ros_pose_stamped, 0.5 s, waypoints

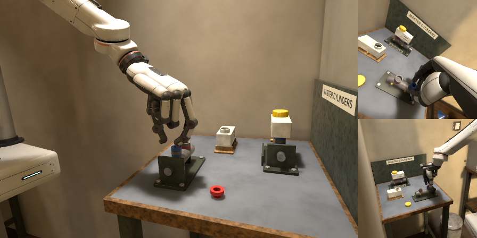R 493 309 111, 0 0 -100, 99 13 0, 27, tips 21 42 176, 34 91 178, 9 90 177, -14 59 84, -31 58 76. Base. Camera 795 -132 277, -52 83 -22, 85 52 -6
pose: {position: {x: 0.4933, y: 0.3092, z: 0.1110}, orientation: {x: 0.660, y: 0.751, z: 0.000, w: 0.003}}
gripper: {position: 0.0266}
thumb: {thumb_x: 0.0210, thumb_y: 0.0422, thumb_z: 0.1764}
index: {index_x: 0.0338, index_y: 0.0905, index_z: 0.1780}
middle: {middle_x: 0.0086, middle_y: 0.0897, middle_z: 0.1775}
ring: {ring_x: -0.0139, ring_y: 0.0591, ring_z: 0.0838}
little: {little_x: -0.0306, little_y: 0.0576, little_z: 0.0762}
base: {forward: 0.0000, left: 0.0000, turn_left: 0.000}

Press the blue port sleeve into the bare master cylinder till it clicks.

pose: {position: {x: 0.4787, y: 0.3071, z: 0.0866}, orientation: {x: 0.664, y: 0.748, z: -0.001, w: 0.000}}
gripper: {position: 0.0310}
thumb: {thumb_x: 0.0211, thumb_y: 0.0403, thumb_z: 0.1764}
index: {index_x: 0.0339, index_y: 0.0925, index_z: 0.1781}
middle: {middle_x: 0.0086, middle_y: 0.0935, middle_z: 0.1780}
ring: {ring_x: -0.0138, ring_y: 0.0581, ring_z: 0.0892}
little: {little_x: -0.0297, little_y: 0.0546, little_z: 0.0817}
base: {forward: 0.0003, left: 0.0003, turn_left: 0.000}
